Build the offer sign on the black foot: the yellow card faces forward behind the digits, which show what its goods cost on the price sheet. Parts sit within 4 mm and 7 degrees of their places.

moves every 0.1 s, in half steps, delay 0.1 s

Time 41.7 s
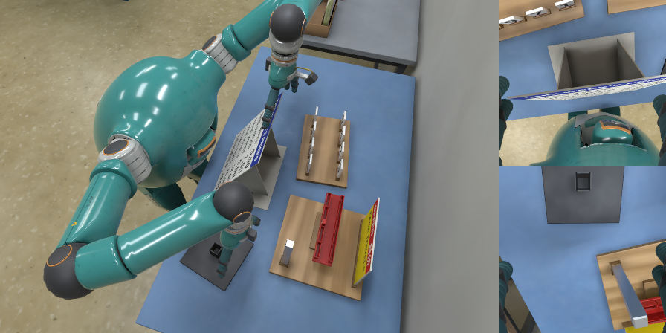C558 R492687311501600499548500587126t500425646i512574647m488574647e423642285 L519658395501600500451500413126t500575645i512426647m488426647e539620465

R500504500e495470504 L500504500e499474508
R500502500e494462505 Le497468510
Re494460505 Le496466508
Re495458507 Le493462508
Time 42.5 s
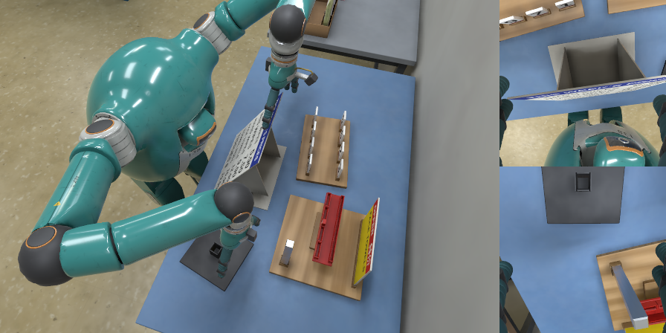C558 R493687311500600499548500588126t500425646i512574647m488574647e422626287 L519658395500600500451500413126t500575645i512426647m488426647e536606468

R499500498e498464514 L501500502e484468505
R500500500e500472513 L500500500e484470505
R498502501e500478510 L500502500e485480504
Re498486507 L500500500e490488503
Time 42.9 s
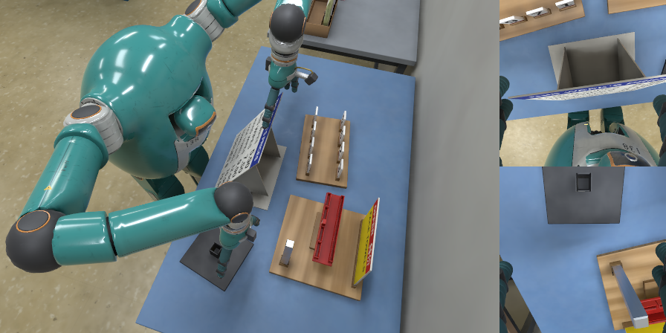C558 R492687310500600499548500587126t500425646i512574647m488574647e421618290 L519658395501600500451500413126t500575645i512426647m488426647e532599469

R500492500 L498492501e491490502
L498494501
hold
R502498499
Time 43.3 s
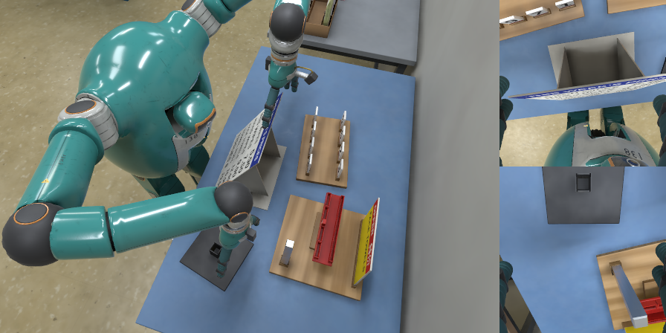C558 R492687311500600500548500588126t500425646i512574647m488574647e421616291 L519658395500600500451500413126t500575645i512426647m488426647e531597469

hold
hold
R506498498506508498500t500506500i500494500m500494500 L494496502502492499500t500493500i500507500m500507500
R515500493512518496500t500512500i500488500m500488500 L491494505506480501500t500488500i500512500m500512500
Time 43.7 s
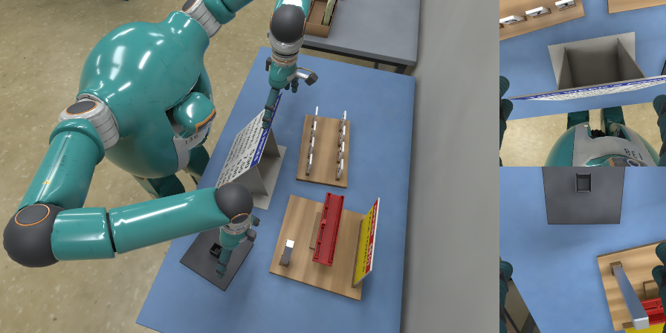C558 R492687311500600500548500588126t500425646i512574647m488574647e421616291 L519658395500600500451500413126t500575645i512426647m488426647e531597469

R527502486522532495500t500511500i500489500m500489500 L485492507512464498500t500489500i500511500m500511500
R538504483535544495500t500509499i500490499m500490499 L478488507516450498500t500491500i500511500m500511500
R545508479542552498500t500507500i500489500m500489500 L472486510519440495500t500493500i500511500m500511500
R547510478544554501500t500506500i500489500m500489500 L472486512519434492500t500494500i500511500m500511500e470466472
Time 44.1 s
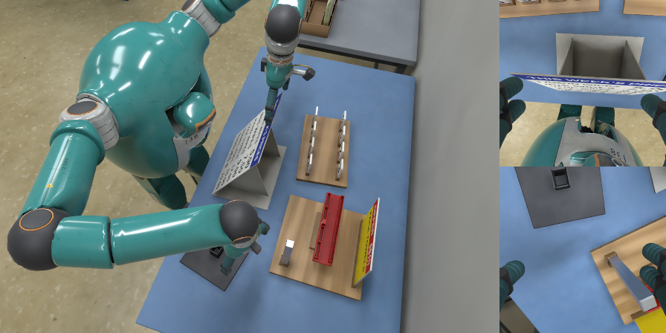C558 R498688309505599516566485573106t500438646i512560647m488560647e422619290 L516657397500600507474507404106t500562646i512439647m488439647e529594466

R546510481545554505500t500506500i500488500m500488500 L470486514520434489500t500494500i500511500m500511500e466464473
R545512482547552508500t500507500i500489500m500489500 L470486514520434489500t500494500i500511500m500511500e466466473
R543516484548550513500t500507500i500489500m500489500 L470488514520434487500t500493500i500511500m500511500e465468472
R542514485548548515500t500508500i500488500m500488500 L472486512520436484500t500492500i500511500m500511500
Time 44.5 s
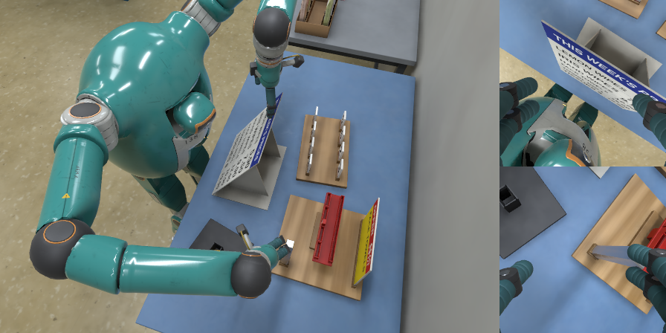C558 R508690305513588545589469534084t500446646i512547647m488547647e427627289 L509654400500598522523521405084t500555646i512453647m488453647e522587460

R540516489551546519500t500509500i500488500m500488500 L472486512521436481500t500491500i500512500m500512500
R537522491551542523500t500509500i500495500m500495500 L471488515521436478500t500491500i500505500m500505500
R532526495551538526500t500509500i500495500m500495500 L470486514521438475500t500491500i500505500m500505500
R526526500547532524500t500509500 L472486512521440475500t500491500i500504500m500504500e452472469
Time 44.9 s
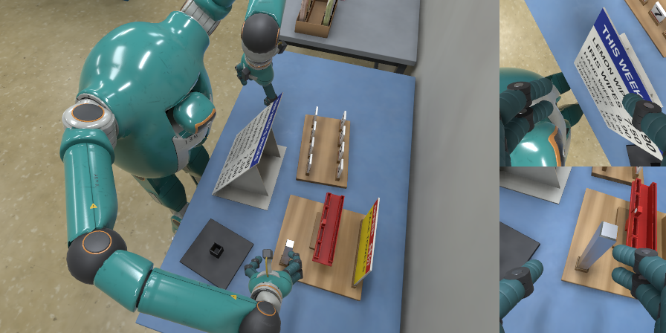C558 R517693303522569570597479491062t500456646i512534647m488534647e436639290 L503651403499593536567527431062t500545646i512465647m488465647e514581455

R517522502535522518500t500502499i500496499m500496499 L472488512520444474500t500500499i500502499m500502499
R508514504523512513500t500513498i500488498m500488498 L474490513518450475500t500492498i500509498m500509498
R504506505511506507500t500505500i500499500m500499500 L482492509514462479500t500496500i500501500m500501500
Rt500502500i500501500m500501500 L489496506510476487500t500495500e488496489
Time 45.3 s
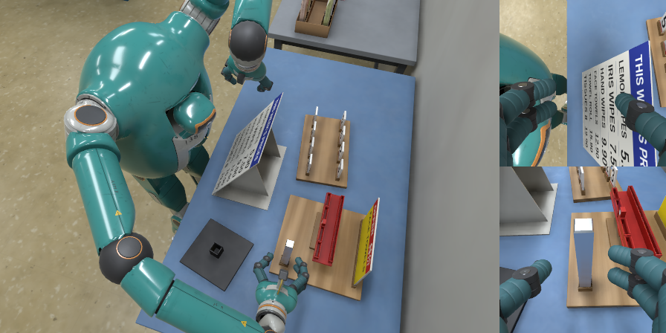C558 R521698304526551582596499471048t500464645i512529646m488529646e443649292 L497648406499587549593519469052t500538645i512469646m488469646e505575449

Rt500499501i500505501m500505501 L494498502t500494500i500502500m500502500e501502494
L498500501502498499500t500498500i500499500m500499500
L500500500
hold
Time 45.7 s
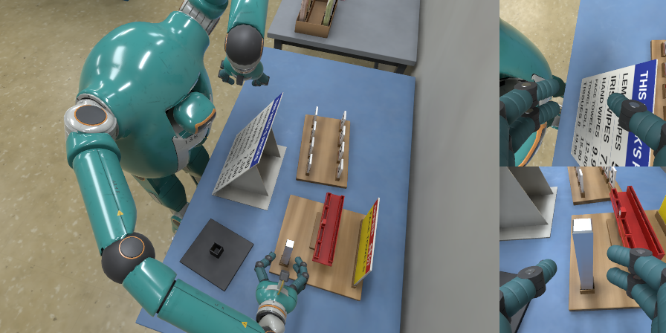C558 R521698304526550583595500470046t500467645i512530646m488530646e443650292 L495648407498585553597514480043t500531645i512471646m488471646e503575447

hold
hold
R504502505t500506500i500495500m500495500
R506504513
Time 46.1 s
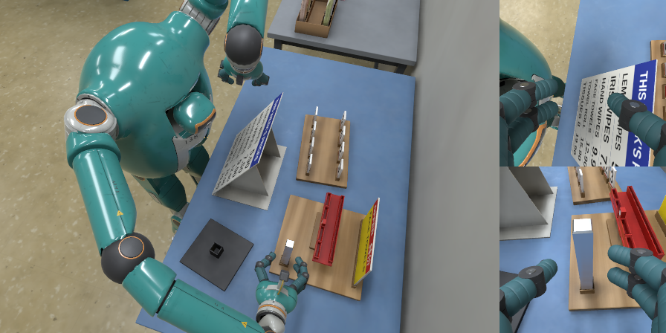C558 R521698304526550582595500470046t500468646i512531647m488531647e443650292 L495648407499585553597514480045t500532645i512470646m488470646e503575447

R509506521t500506500i500495500m500495500
R510510525t500506500i500495500m500495500
R511514530t500506500i500495500m500495500
R510514528t500506500i500495500m500495500
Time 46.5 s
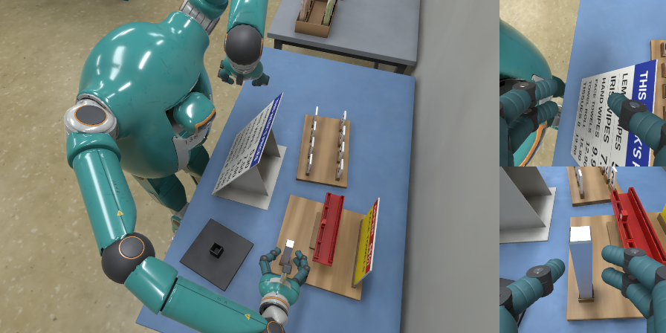C558 R523700309526550582595500470032t500476646i512524647m488524647e443650292 L495648407499585553597514480045t500532645i512470646m488470646e503575447

R507512522t500506500i500495500m500495500
R504508515t500506500i500495500m500495500
R502504506t500506500i500495500m500495500
R501502502t500506500i500495500m500495500
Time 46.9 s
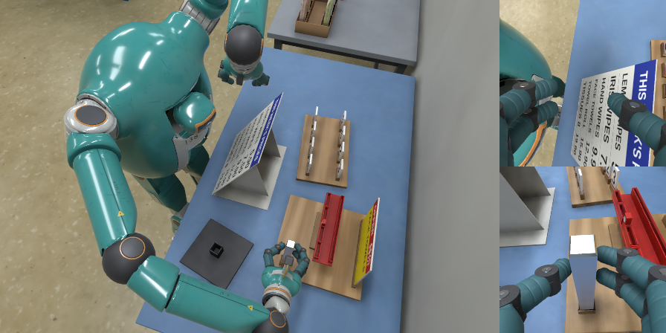C558 R524702313526550582595500470019t500483646i512519647m488519647e443650292 L495648407499585553597514480045t500532645i512470646m488470646e503575447

Rt500502499i500499499m500499499
Rt500513494i500490496m500490496
Rt500524487i500481492m500481492
Rt500531481i500475488m500475488
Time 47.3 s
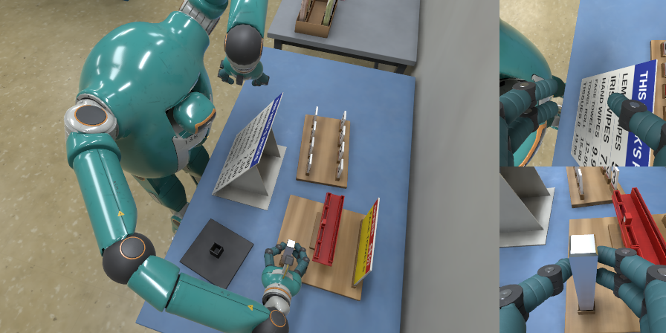C558 R525702313526550582595500470016t500485646i512518647m488517646e443651292 L495648407499585553597514480045t500532645i512470646m488470646e503575447

Rt500530482m500476489
Rm500475489
R500498500t500529483
R500488500
R500474500
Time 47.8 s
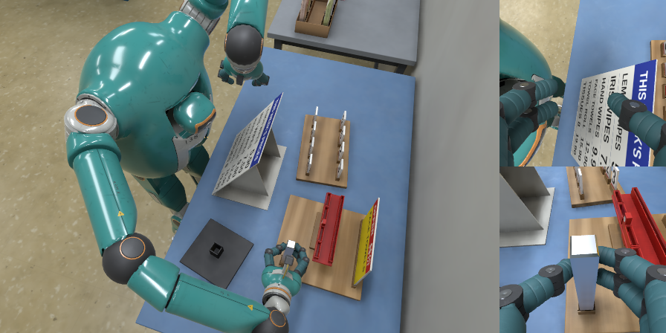C558 R525702313526550582595500470014t500486645i512517646m488517646e443651292 L495648407499585553597514480045t500532645i512470646m488470646e503575447

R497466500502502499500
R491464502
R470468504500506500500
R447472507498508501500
